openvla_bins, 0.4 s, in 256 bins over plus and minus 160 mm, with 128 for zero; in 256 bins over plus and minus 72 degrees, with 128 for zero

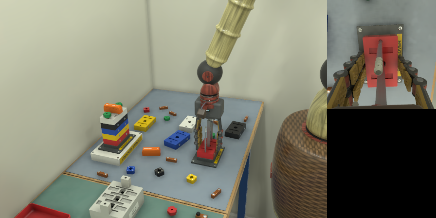R 163 128 1191, 5 89 45, 92 13 -36, 57. Camera 705, -5 -89 -45

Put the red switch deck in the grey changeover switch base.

128 128 129 128 128 128 132
